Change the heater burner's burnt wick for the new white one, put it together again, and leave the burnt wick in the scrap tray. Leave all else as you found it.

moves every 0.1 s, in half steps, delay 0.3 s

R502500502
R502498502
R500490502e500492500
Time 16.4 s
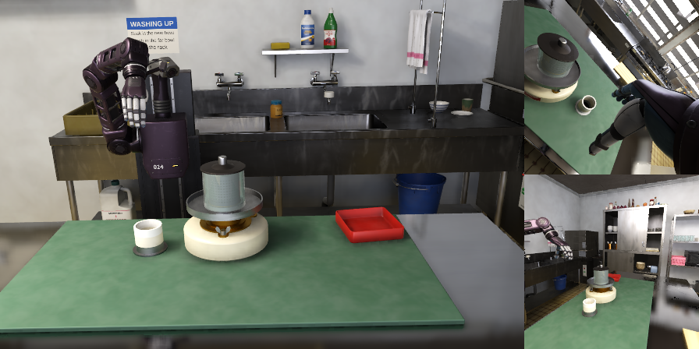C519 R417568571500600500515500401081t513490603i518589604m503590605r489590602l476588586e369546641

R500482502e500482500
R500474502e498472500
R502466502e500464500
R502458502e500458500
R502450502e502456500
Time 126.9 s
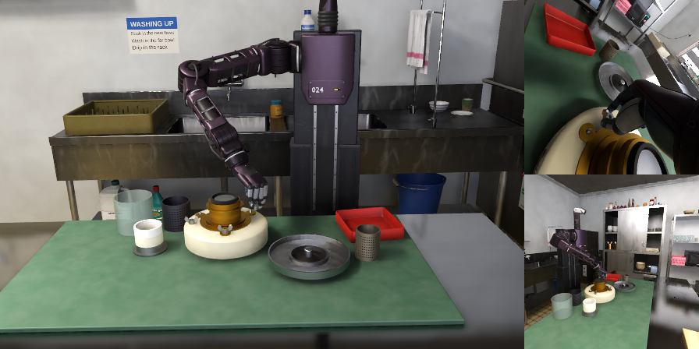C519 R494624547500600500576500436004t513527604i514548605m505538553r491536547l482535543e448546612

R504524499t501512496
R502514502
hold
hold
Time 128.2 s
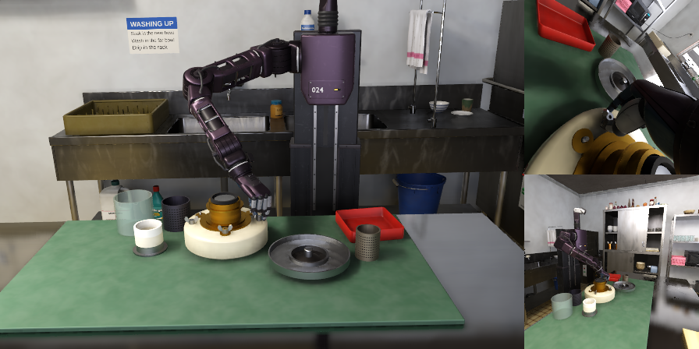C519 R496629544500600500576500435008t512524604i513552605m505538553r491536547l482535543e452551608

Rm500500503r500500502
Rm500501503r500501503l500500502
Rm500500502
Ri500499500m500500503l500500501
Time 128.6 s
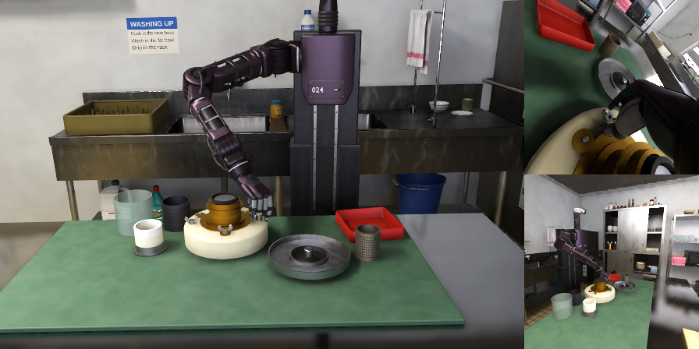C519 R496629544500600500576500435017t512519604i513560606m505537559r492534551l482534547e452551608

Rm500500501r500500502
Rm500500501
Rl501500501
R502496502r500499501
R502478502e497482496
R500458502t501494501i500506500l500499501
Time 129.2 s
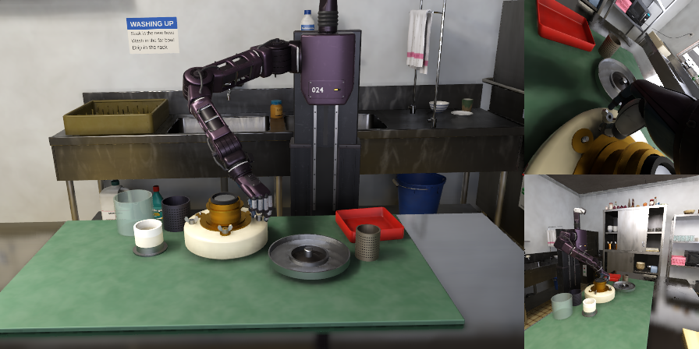C519 R496629544500600500576500435017t512519604i513559606m505537562r492535555l481534549e452551608

R495438507t501486501i500514500
R485426515500504500500t500487500
R465432529500508500500
R447448543500510500500
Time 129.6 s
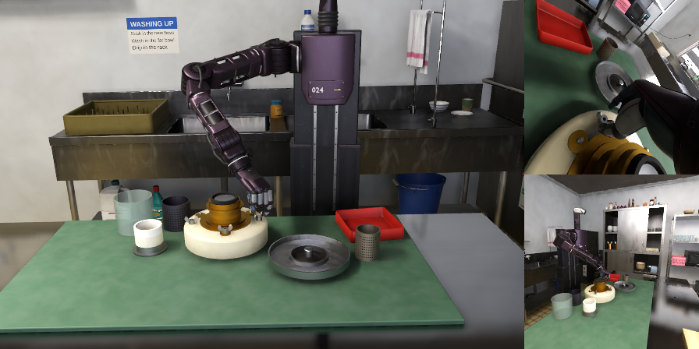C519 R495624544500600500576500435020t513516605i513562606m505537562r492534556l482533550e451547608

R433468554502512500500
R424480560502514500500e463488583
R422488562500516500500e468488586
R424490560500516500500
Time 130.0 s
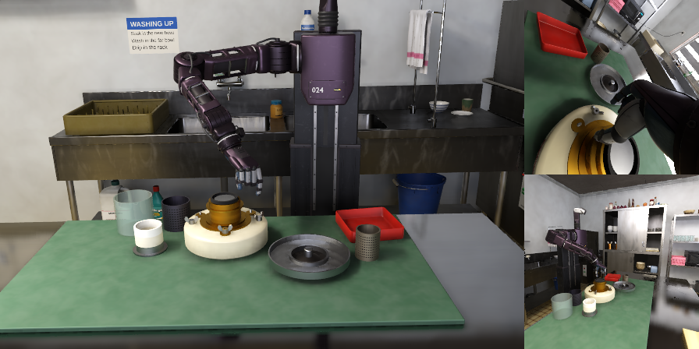C519 R487611550500600499572499431037t513506604i513573606m505537562r492534556l482533550e444540617

R424490560500514500500
R426492557502514500500
R446498545502512500500
R465506529
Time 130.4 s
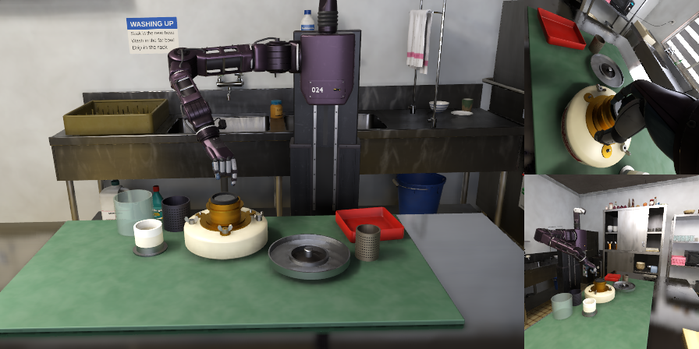C519 R470609563500600499564499423037t512505604i513573606m505537562r492534556l482533550e437538635

R484506513500502502500
R494502503
hold
hold
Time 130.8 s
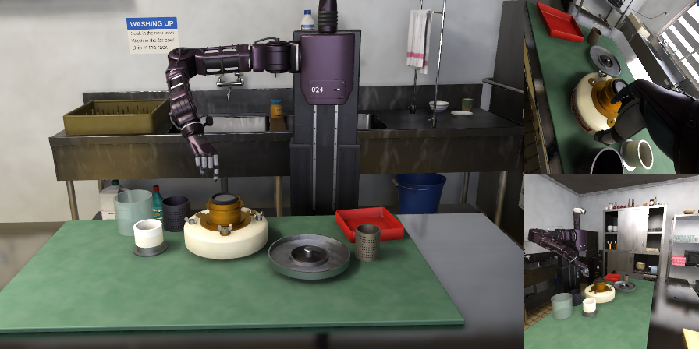C519 R459609571501600500559499419037t512505604i513573606m505537562r492534556l482533550e435538648

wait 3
R504500499
hold
R504498499
hold
hold
R502500500
B500498503
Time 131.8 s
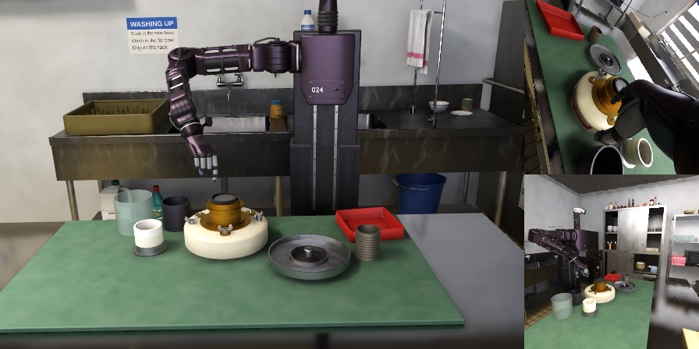C519 R459609571500600500559500419037t512505604i513573606m505537562r492534556l482533550e435539649

B499492510
B498483521
B498474533
B498466544
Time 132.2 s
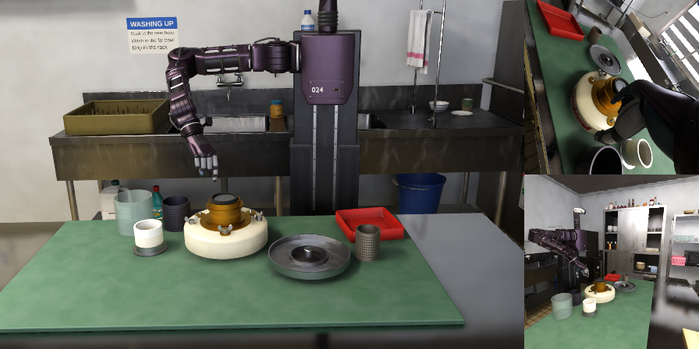C519 R459609571500600500559500420037t512505604i513573606m505537562r492534556l482533550e435539648

B498460552
B498454559
B498449565
B498447569
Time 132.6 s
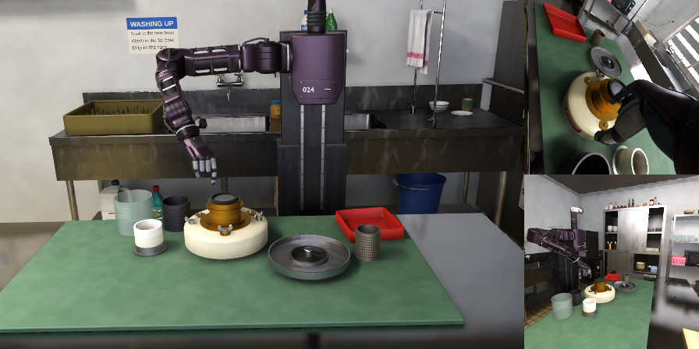C519 R458609563500600500568500427037t512505604i513573606m505537562r492534556l482533550e427539639

B498445571
B498445570
B498446570
B498449566
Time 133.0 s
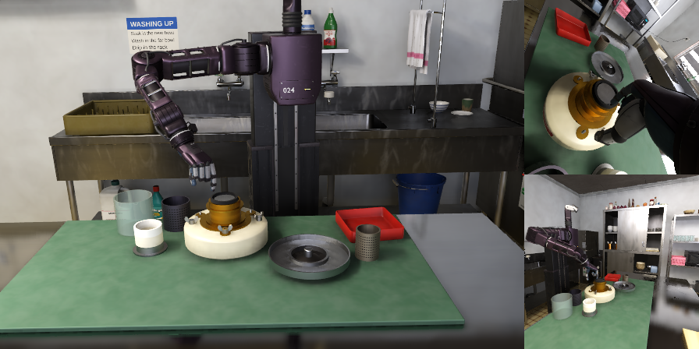C519 R458609548500600500581500442037t512505604i513573606m505537562r492534556l482533550e413539617

B497454560
B497460552
B498467543
B499474533
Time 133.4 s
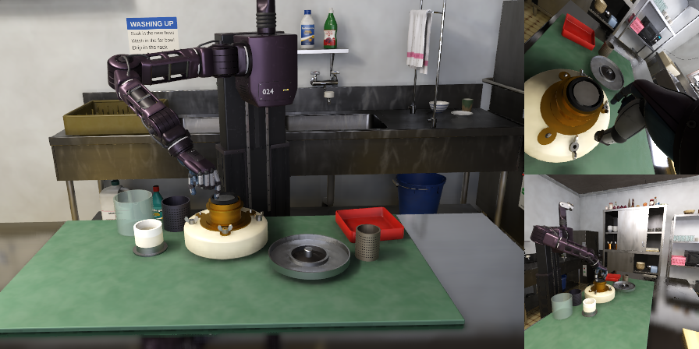C519 R461609533500600500591500459037t512505604i513573606m505537562r492534556l482533550e403539591

B499483522
B499492510
hold
hold
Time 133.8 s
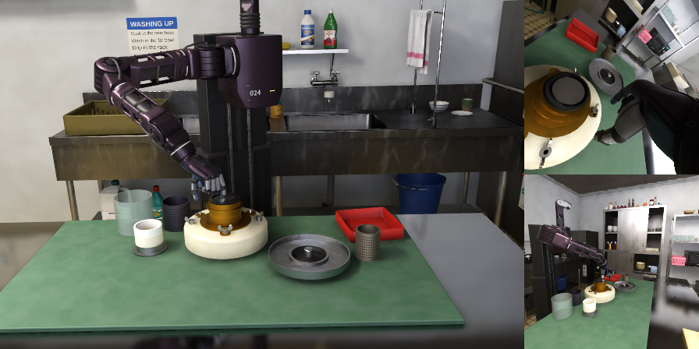C519 R465609525500600500596500471037t512505604i513573606m505537562r492534556l482533550e400538574

hold
hold
R497502505
R494506513500502500500
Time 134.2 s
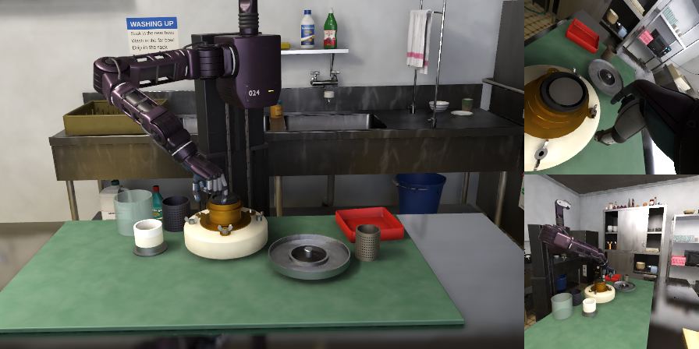C519 R466609525500600500596500472037t512505604i513573606m505537562r492534556l482533550e399538571

R492522524500504500500
R491540528
R492542522500502500500
R496534511
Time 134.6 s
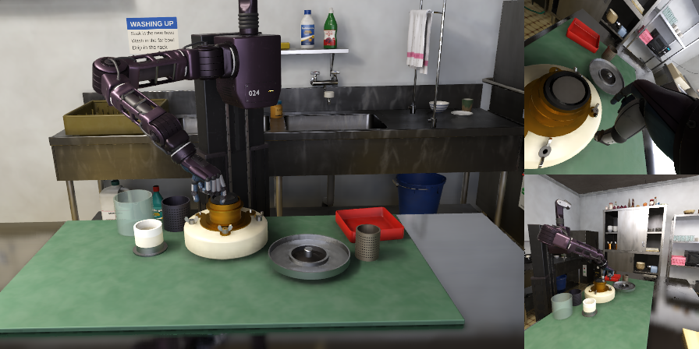C519 R465610526500600500596500471037t512505604i513573606m505537562r492534556l482533550e399539572

R499518504
hold
hold
hold
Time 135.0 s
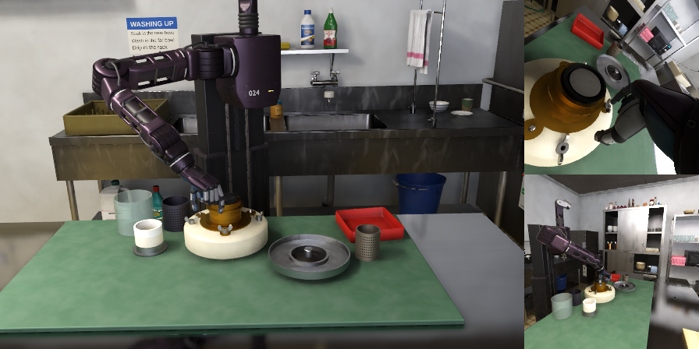C519 R463618530500600500595500470037t512505604i513573606m505537562r492534556l482533550e398540573

R512506488
R521514473500502500500
R526522466
R523526469
R515530483
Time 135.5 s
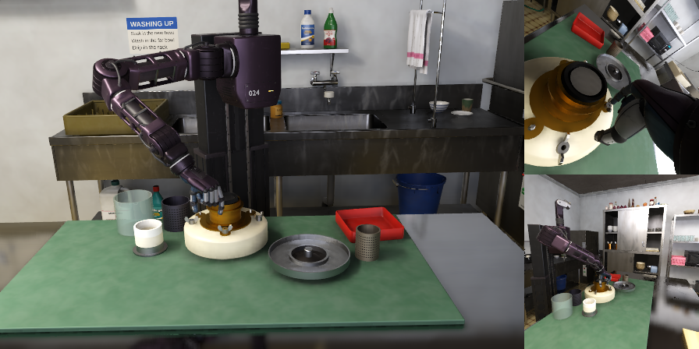C519 R463619529500600500595500470037t512505604i513573606m505537562r492534556l482533550e399540572

R507532497
R510520508
R515506515
R515498524
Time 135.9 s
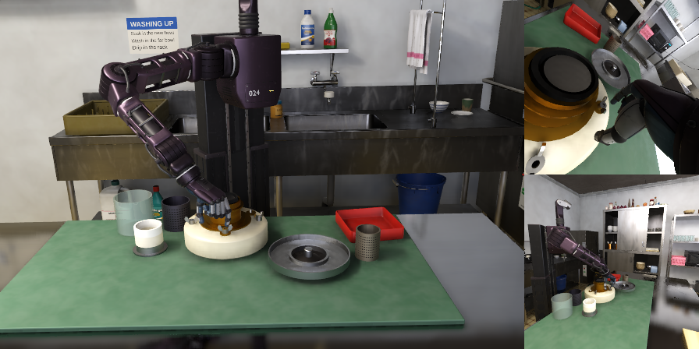C519 R467624523500600500595500469037t512505604i513573606m505537562r492534556l482533550e406542566

R508498529
R498498533
R488498533500500502500
R477498527
